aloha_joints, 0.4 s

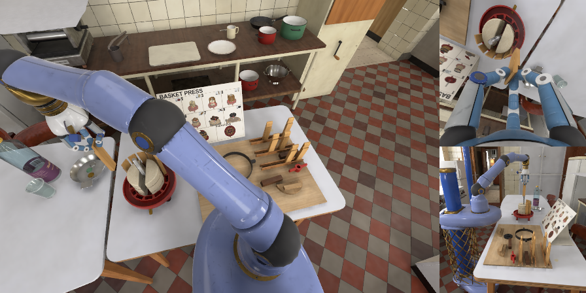R joints -43 45 18 47 -14 92 -30, 430 439 371, -1 -6 -100, 6 100 -6, 5, tips 0 -14 147, 6 6 144, -7 6 143. Torso joints 578. Base. Head -13 54. Camera 11 135 832, 57 -13 -81, -22 -97 0
[-0.755, 0.792, 0.311, 0.815, -0.247, 1.613, -0.530, 0.03, 0.000, -0.014, 0.147, 0.006, 0.006, 0.144, -0.007, 0.006, 0.143, 0.578, 0.000, 0.000, 0.000, -0.225, 0.948]

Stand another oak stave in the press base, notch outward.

[-0.758, 0.831, 0.261, 1.062, -0.227, 1.316, -0.522, 0.00, 0.000, 0.001, 0.140, -0.003, -0.005, 0.136, 0.001, -0.003, 0.137, 0.578, 0.000, 0.000, 0.000, -0.225, 0.948]
